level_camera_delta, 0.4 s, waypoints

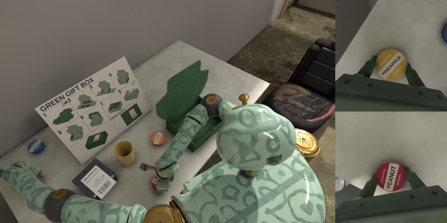R -48 916 303, -17 98 -1, -1 1 100, 72. L -628 917 305, -31 94 12, 36 0 93, 72. Base. Camera 1835, -1 79 62, 100 1 0

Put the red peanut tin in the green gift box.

R500488501500500500490 L500500500500500500490
